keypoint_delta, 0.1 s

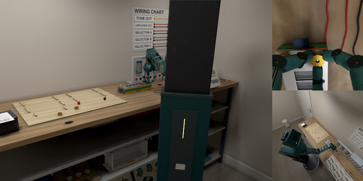R 107 443 1696, 0 100 0, 8 0 -100, 19, tips 0 -18 152, 15 9 152, -15 9 151. Base. Camera 503, 1 29 96, 100 -2 0

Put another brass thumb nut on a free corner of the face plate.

R499501500507500485498500515t500515492i482487489m516488490 B500500500
